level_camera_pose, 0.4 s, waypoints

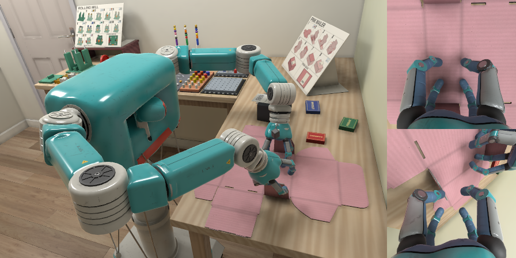R 168 524 563, 53 77 35, 83 -55 -5, 43, tips 0 -25 121, 31 0 124, 0 31 123, -31 0 123. L 200 585 707, -12 93 -35, -90 -25 -35, 51, tips 0 32 123, 31 0 123, 0 -33 123, -33 0 123. Base. Camera 609, -6 52 85, 99 11 0
R542631391553577535583445495043t500500500i500500500m500500500r500500500 L550646427488593465410475465051t500500500i500500500m500500500r500500500 B500500500

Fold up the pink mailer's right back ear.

R545634398555575538582444493051t500491503 L549651427486592464411473464071m500480503r486500503
